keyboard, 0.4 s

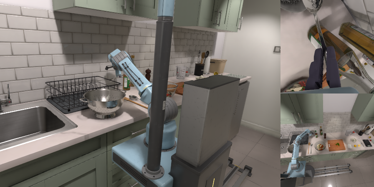R -160 303 1517, 15 81 56, -17 -54 83, 7. Base. Camera 1351, 1 29 96, 100 -5 0

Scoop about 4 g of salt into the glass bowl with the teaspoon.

> d3 f11 w5 i5 q2 l12 x6
